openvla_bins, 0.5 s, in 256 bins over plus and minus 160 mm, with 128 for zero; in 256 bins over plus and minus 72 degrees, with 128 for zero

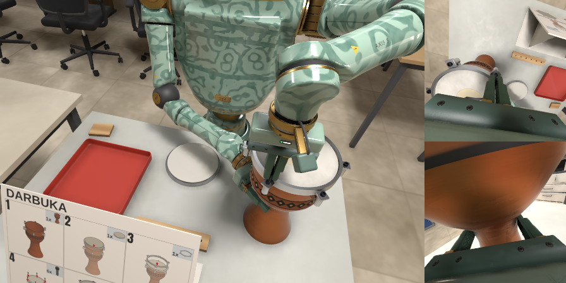R 173 152 701, 59 68 -45, -80 41 -44, 82. L 112 58 497, -5 69 73, -98 -19 11, 4. Base. Camera 732, 5 -69 -72

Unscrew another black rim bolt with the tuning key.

128 128 128 128 128 128 167 128 130 130 128 128 128 0 128 128 128
